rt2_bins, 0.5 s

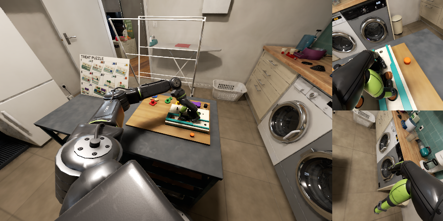R 385 -305 345, 0 0 -100, 100 0 0, 96, tips 15 -12 123, 21 106 124, 4 106 125, -13 107 122, -28 104 102. L 469 272 39, -31 -20 -93, -53 85 0, 19, tips 17 -23 107, 17 -71 108, 6 -44 74, -10 -40 66, -21 -39 60. Base. Head 45 42. Camera 80 59 507, 53 53 -67, 71 -71 0

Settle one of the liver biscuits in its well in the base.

0 128 128 128 128 128 128 0 128 128 128 128 128 128 128 128 128 128 128 128 128 128 128 128 128 124 128 128 128 222 129 124 128 128 132 128 128 128 128 128 128 128 128 128 128 128 128 128 128 128
